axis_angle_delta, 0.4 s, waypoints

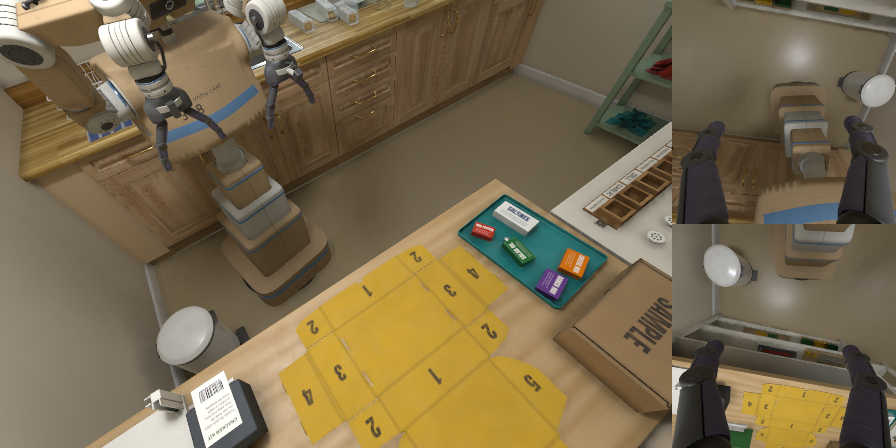R 376 -161 1184, 0 0 -100, 0 100 0, 126, tips 0 -74 146, 0 74 147. L 392 115 1147, 0 0 -100, 0 -100 0, 126, tips 0 75 146, 0 -74 147. Base. Camera 1059 -271 1609, -50 34 -80, 68 72 -12

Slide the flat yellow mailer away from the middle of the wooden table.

right position: 0.1 0.1 0.0
left position: 0.1 0.1 -0.1
base: 3.2 0.6 -0.9
